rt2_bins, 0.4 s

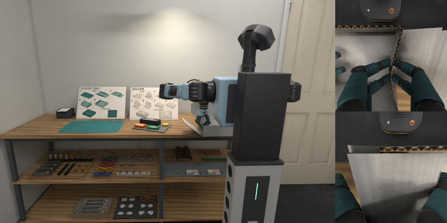R 444 -94 14, 0 1 -100, -2 100 1, 112, tips 19 -95 113, 19 93 114, -19 96 111, -19 -94 113. L 448 121 45, 1 0 -100, -1 100 0, 0, tips 18 6 130, 19 -7 124, -19 -6 124, -19 7 125. Base. Camera -952 429 514, 97 -4 -25, -4 -100 1

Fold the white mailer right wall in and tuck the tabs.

0 127 128 112 128 128 128 0 128 128 128 128 129 127 128 127 128 128 128 128 128 128 128 128 128 128 255 128 128 128 128 128 128 128 128 128 128 128 128 128 128 128
